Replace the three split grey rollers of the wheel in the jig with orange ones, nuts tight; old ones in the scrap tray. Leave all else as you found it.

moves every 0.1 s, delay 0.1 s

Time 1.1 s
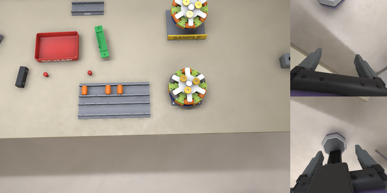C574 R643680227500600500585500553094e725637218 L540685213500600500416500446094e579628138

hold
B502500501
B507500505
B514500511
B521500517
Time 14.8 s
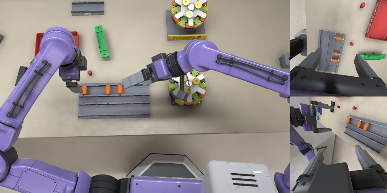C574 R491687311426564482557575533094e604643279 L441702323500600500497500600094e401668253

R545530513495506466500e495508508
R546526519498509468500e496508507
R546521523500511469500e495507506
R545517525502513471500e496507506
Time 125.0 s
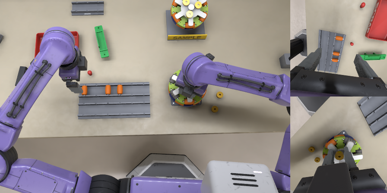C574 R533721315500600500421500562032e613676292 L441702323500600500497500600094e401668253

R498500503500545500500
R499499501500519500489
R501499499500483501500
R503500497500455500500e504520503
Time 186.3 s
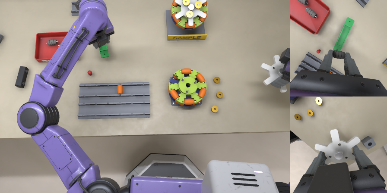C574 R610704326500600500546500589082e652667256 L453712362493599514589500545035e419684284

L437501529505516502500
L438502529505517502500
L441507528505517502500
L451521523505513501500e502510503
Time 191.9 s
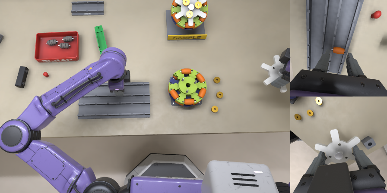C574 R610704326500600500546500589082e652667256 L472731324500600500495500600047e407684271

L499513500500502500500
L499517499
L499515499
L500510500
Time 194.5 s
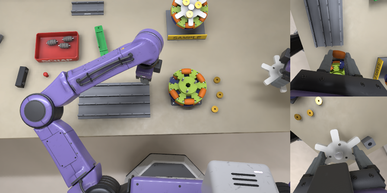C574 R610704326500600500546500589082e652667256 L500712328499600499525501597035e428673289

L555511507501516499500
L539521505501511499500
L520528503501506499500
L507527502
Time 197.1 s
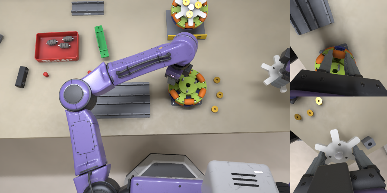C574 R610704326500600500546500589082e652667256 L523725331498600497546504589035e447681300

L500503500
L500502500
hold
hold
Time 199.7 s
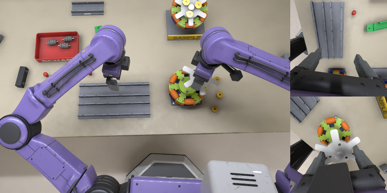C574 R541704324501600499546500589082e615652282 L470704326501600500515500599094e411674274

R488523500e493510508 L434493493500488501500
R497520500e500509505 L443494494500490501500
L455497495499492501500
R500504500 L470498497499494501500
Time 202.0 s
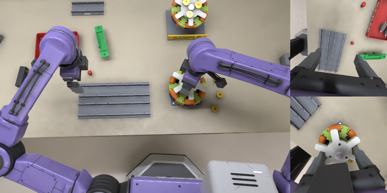C574 R536717324500600500547500588082e611657286 L442701323500600500497500600094e400677257

R500507499 L500500500
R500506500
R500506500
R500507500
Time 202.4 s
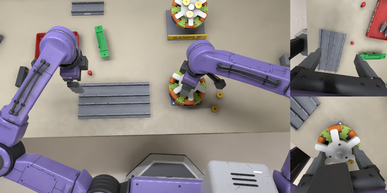C574 R536720324500600500547500588082e611658287 L442701323500600500497500600094e400677257

R500507499e503506502
R500507500
R500506500
R500506500
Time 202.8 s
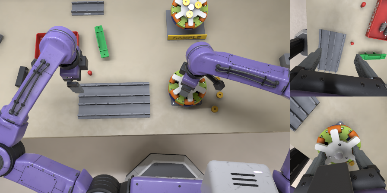C574 R536723324500600500547500588082e611660288 L442701323500600500497500600094e400677257

R500506500
hold
R501502500
hold
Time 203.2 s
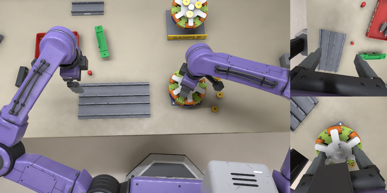C574 R536725324500600500547500588082e611661288 L442701323500600500497500600094e400677257

hold
hold
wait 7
R500500500500500500514
hold
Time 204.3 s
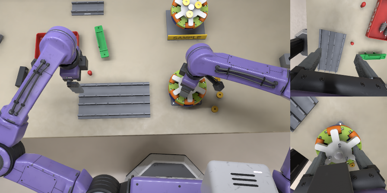C574 R536725324500600500547500588082e612661288 L442701323500600500497500600094e400677257

hold
hold
R500496499
R500487499
R502477500500498500500
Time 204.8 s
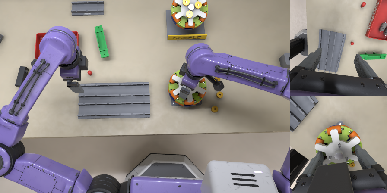C574 R536724324500600500547500588094e612661288 L442701323500600500497500600094e400677257

R506471502500492500500e504492495
R513473504500483500500e509498496
R522483506500472500500e517508497
R530493508500463500460e522516498
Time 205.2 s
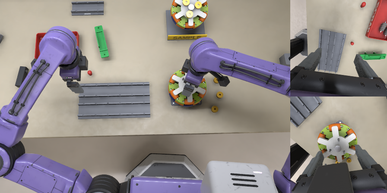C574 R538715324500600500539500592094e613658286 L442701323500600500497500600094e400677257

R534499510500457500460e525521498
R535500510500456500462e525522497
R534500510500456499500e523522496
R534500510500456499500e521522496
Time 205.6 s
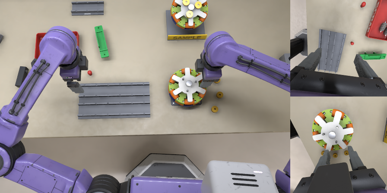C574 R549714327499600500491500600046e622665285 L442701323500600500497500600094e400677257

R533501509500455499500e520522495
R531506509500458500500
R526514507500466500500
R520525506500476500500
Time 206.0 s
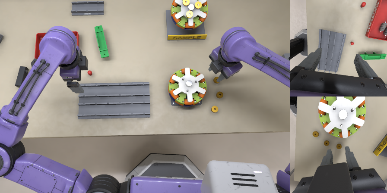C574 R561714331500600500441500581038e629672283 L442701323500600500497500600094e400677257

R511539503500487500500e509529499
R505545501
R501541500
R500529500
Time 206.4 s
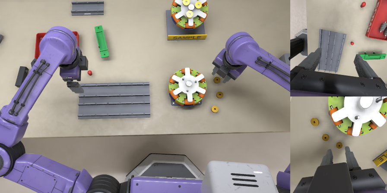C574 R566726332500600499425500566038e633682282 L442701323500600500497500600094e400677257

R500515500
hold
hold
hold
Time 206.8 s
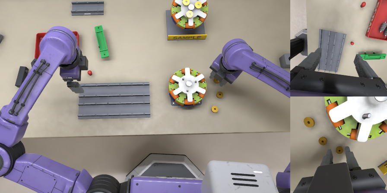C574 R566734332500600500425500566038e633686282 L442701323500600500497500600094e400677257

R500508500
R499517500
R499522500
R500520500e501513499
R500512500
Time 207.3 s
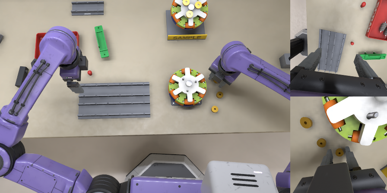C574 R566738332500600499425500566038e633688282 L442701323500600500497500600094e400677257

hold
R500501500
hold
hold
R500500500501499499477
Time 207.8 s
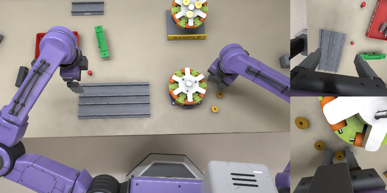C574 R566741332500600500425500566038e633690282 L442701323500600500497500600094e400677257

hold
hold
hold
R500498500
R500495500
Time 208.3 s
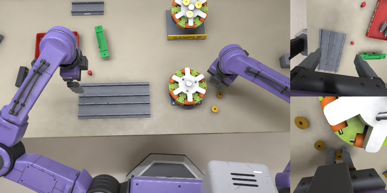C574 R566741332501600501424500565023e633690282 L442701323500600500497500600094e400677257

R500486500
R500475500
R500459500e499480500
R500447499e497473500
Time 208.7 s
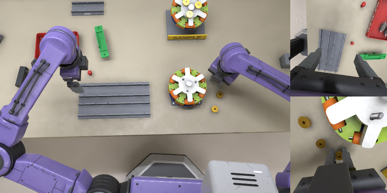C574 R566737332500600501424500565023e633687282 L442701323500600500497500600094e400677257

R497442498e495469500
R494445496499498500500e492470501
R487459492499486500500
R480475488499472500500
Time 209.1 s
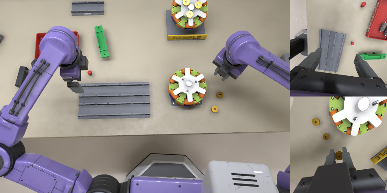C574 R565718332500600501424500565023e632677282 L442701323500600500497500600094e400677257

R472489484500461500500
R468496482500456500500e483508512
R465499480500455500500e480512514
R465501479500455500500e479514514
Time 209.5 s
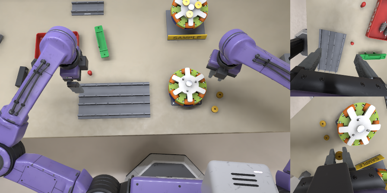C574 R555712326500600500403500523023e625677287 L442701323500600500497500600094e400677257

R465500479500455500500e478512513
R466501480500455500500e475512513
R467503481500457500500e475514512
R471506483500462500500e478515510
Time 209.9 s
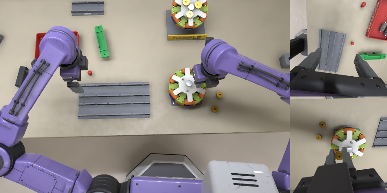C574 R544712320501600500403501474023e619680290 L442701323500600500497500600094e400677257

R480512488500475500500e485519507
R490517494500488500500e492518504
R497514498e498512501
hold
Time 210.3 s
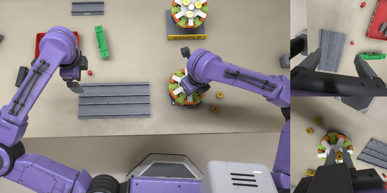C574 R536716315501600501419501442023e613687293 L442701323500600500497500600094e400677257

hold
hold
hold
R501500500
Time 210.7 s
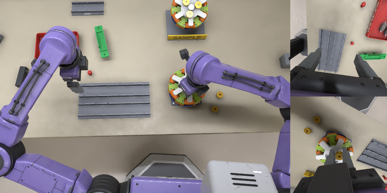C574 R536717315501600501419501442023e613687293 L442701323500600500497500600094e400678257

R501501500
R501502500499500501500
R501503500
R501504501
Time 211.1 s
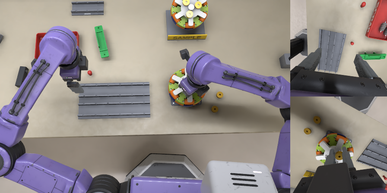C574 R536718315500600500419500442023e613688293 L442701323500600500497500600094e400677257

R501505500
R500505500
R500506500
R500505500
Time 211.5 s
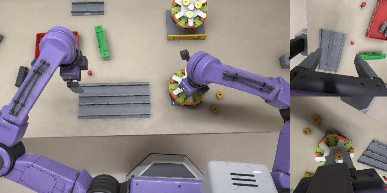C574 R536719315500600500419500442023e613689293 L442701323500600500497500600094e400678257

hold
hold
R501500500
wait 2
R499500499500523500500
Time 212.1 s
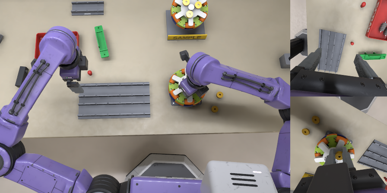C574 R536721315500600500419500442023e613690293 L442701323500600500497500600094e400678257

R497500498500546500500e502481499
R495500498500564500500
R495500499500568500500e500473498
R495500501500569500500e499471497
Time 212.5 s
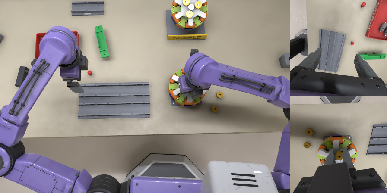C574 R535721315500600500400500492023e614685293 L442701323500600500497500600094e400677257

R495500502500569500500e496471497
R496500503500569500500e495470496
R497500503500565500500e496472495
R499500503500545500500
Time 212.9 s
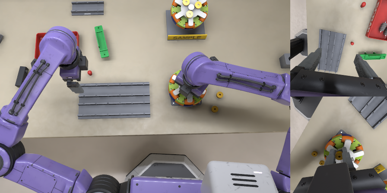C574 R533721315500600500428500569023e613674291 L442701323500600500497500600094e400677257

R500500501500519500515
R502500499500484500509
R503500497500456500500e502519504
R504500497500438500500
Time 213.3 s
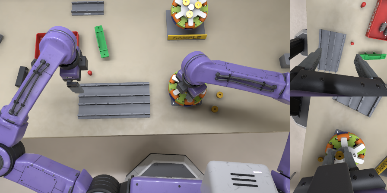C574 R533721316500600500439500579032e613670291 L442701323500600500497500600094e400677257

R505500497500433499500e503531505
R506500498500432499500e502530504
R506500499500432500500e501529503
R505501501500432500500e498529503
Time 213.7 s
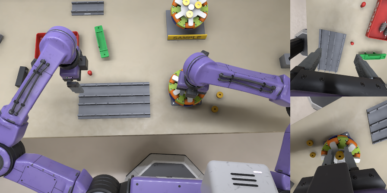C574 R535721315500600500400500510032e614680292 L442701323500600500497500600094e400677257

R505500502500436500500e497528502
R503500501500455500500
R501500500500481500488
R498500499500517500500
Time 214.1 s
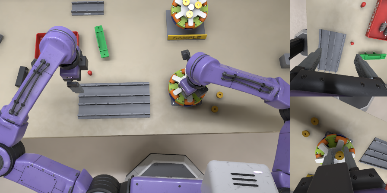C574 R536721315500600500418500443024e613690293 L442701323500600500497500600094e400677257

R497500498500545500500e502481499
R495500498500562500500
R495500499500567500500e502471497
R495500501500568500500e499470497
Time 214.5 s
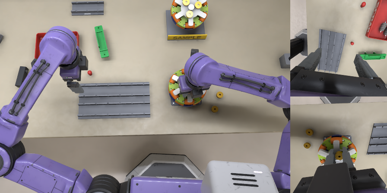C574 R535721315500600500400500493024e614685293 L442701323500600500497500600094e400677257

R495500502500568500500e499472496
R496500503500568500500e496472496
R497500503500565500500e496473495
R498500503500545500500
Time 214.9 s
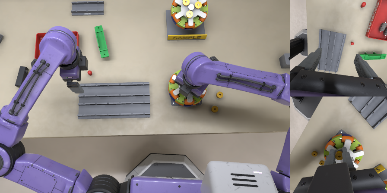C574 R533721315500600500428500569024e613674291 L442701323500600500497500600094e400677257

R500500501500519500515
R502500499500483500508
R503500497500456500500e502518504
R504500497500438500500
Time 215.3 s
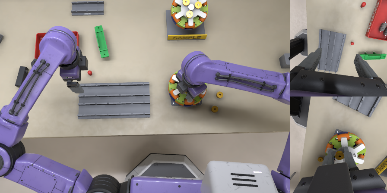C574 R533721316500600500439500579032e613670291 L442701323500600500497500600094e400677257

R505500497500433500500e502529505
R506500498500432500500e502530504
R506500499500432500500e499532504
R505501501500432500500e498529503
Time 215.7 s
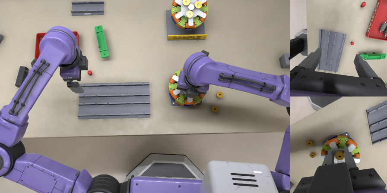C574 R535721315500600500400500499032e614682292 L442701323500600500497500600094e400677257

R505501502501436500500e496528502
R503501501501455500500
R502500500500481500489
R499500499500517500500
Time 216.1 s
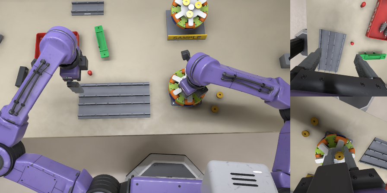C574 R536721315500600500417500444032e614690293 L442701323500600500497500600094e400677257

R497500498500545500500e502480499
R495500499500562500500
R495500500500567500500e499471498
R495500501500569500500e499471497
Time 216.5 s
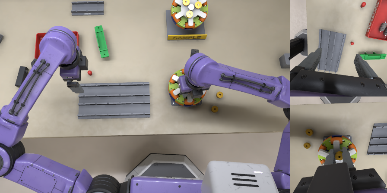C574 R535721315500600500400500492024e614684293 L442701323500600500497500600094e400677257

R495500502500569500500e498471496
R496500503500568500500e496472496
R497500503500564500500e496473495
R499500503500545500500
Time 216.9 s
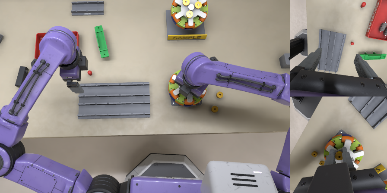C574 R533721315500600500428500569024e613674291 L442701323500600500497500600094e400677257

R500499501500519500515
R502499499500484500508
R503500497500455500500e502518504
R504500496500438500500e504527505
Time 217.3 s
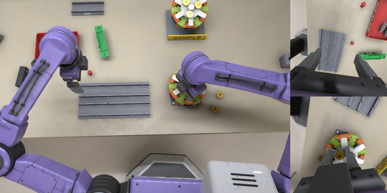C574 R533721316500600500439500579031e613670290 L442701323500600500497500600094e400677257

R505501497500433499500e503530505
R506500498500432500500e502530504
R506500499500432500500e501529503
R505500501500432500500e498529503
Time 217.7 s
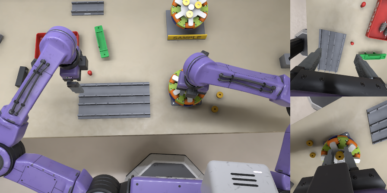C574 R535721315500600500400500510032e614680292 L442701323500600500497500600094e400677257

R505500502500436500500e496529502
R503501502500455500500e498519501
hold
hold
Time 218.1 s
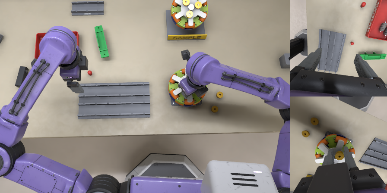C574 R536721315500600500417500444032e613689293 L442701323500600500497500600094e400677257

R500500499
R500500499500500500500
R500499499500504500489
R498500499500523500500
R497500499500546500500e501480499
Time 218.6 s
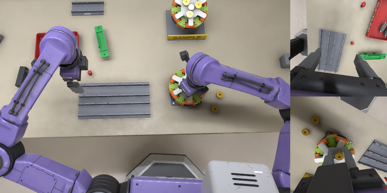C574 R536721315500600500417500445024e614688293 L442701323500600500497500600094e400677257

R495500499500561500500e502474498
R495500500500567500500e499473498
R495500501500568500500e499472497
R496500502500568499500e496472497
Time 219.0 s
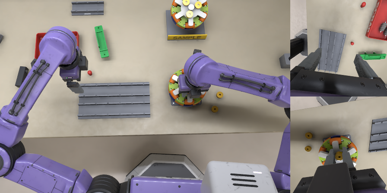C574 R534721315500600500400500503024e614682292 L442701323500600500497500600094e400677257

R496500503500568499500e496471496
R497500504500565500500e496472495
R499499503500545500500e497480496
R500499501500519500508
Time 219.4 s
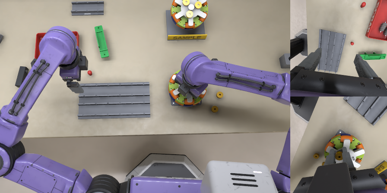C574 R533721315500600500435500576024e613672291 L442701323500600500497500600094e400677257

R502499499500483499500
R504500497501455499500e502518504
R504500496500438500500e503527505
R505501497500433500500e503531505
